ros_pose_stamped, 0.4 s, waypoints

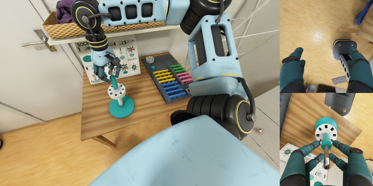R 440 -129 273, -1 1 -100, -19 98 1, 30, tips 19 -23 131, 19 23 131, -19 12 128, -19 -13 128. L 354 379 236, 0 0 -100, 0 -100 0, 112, tips 19 66 131, 19 -66 131, -19 -66 131, -19 66 131. Base. Head -38 54. Camera 110 -44 572, 46 -36 -81, -62 -79 0
right_pose: {position: {x: 0.4395, y: -0.1294, z: 0.2733}, orientation: {x: 0.096, y: -0.995, z: -0.003, w: 0.003}}
right_gripper: {position: 0.0296}
right_thumb: {thumb_x: 0.0185, thumb_y: -0.0228, thumb_z: 0.1311}
right_index: {index_x: 0.0186, index_y: 0.0230, index_z: 0.1313}
right_middle: {middle_x: -0.0186, middle_y: 0.0121, middle_z: 0.1281}
right_ring: {ring_x: -0.0186, ring_y: -0.0125, ring_z: 0.1280}
left_pose: {position: {x: 0.3537, y: 0.3786, z: 0.2364}, orientation: {x: 1.000, y: 0.001, z: -0.001, w: 0.001}}
left_gripper: {position: 0.1117}
left_thumb: {thumb_x: 0.0186, thumb_y: 0.0661, thumb_z: 0.1310}
left_index: {index_x: 0.0186, index_y: -0.0661, index_z: 0.1310}
left_middle: {middle_x: -0.0186, middle_y: -0.0661, middle_z: 0.1310}
left_ring: {ring_x: -0.0186, ring_y: 0.0661, ring_z: 0.1310}
base: {forward: 0.0000, left: 0.0000, turn_left: 0.000}
head: {pan: -0.663, tilt: 0.943}

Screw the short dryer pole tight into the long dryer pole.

right_pose: {position: {x: 0.4282, y: -0.1151, z: 0.2733}, orientation: {x: 0.554, y: -0.833, z: -0.001, w: 0.005}}
right_gripper: {position: 0.0308}
right_thumb: {thumb_x: 0.0185, thumb_y: -0.0236, thumb_z: 0.1311}
right_index: {index_x: 0.0186, index_y: 0.0231, index_z: 0.1312}
right_middle: {middle_x: -0.0186, middle_y: 0.0231, middle_z: 0.1310}
right_ring: {ring_x: -0.0186, ring_y: -0.0220, ring_z: 0.1305}
left_pose: {position: {x: 0.3538, y: 0.3787, z: 0.2363}, orientation: {x: 1.000, y: 0.000, z: -0.001, w: 0.001}}
base: {forward: -0.0001, left: 0.0004, turn_left: 0.000}
head: {pan: -0.654, tilt: 0.942}
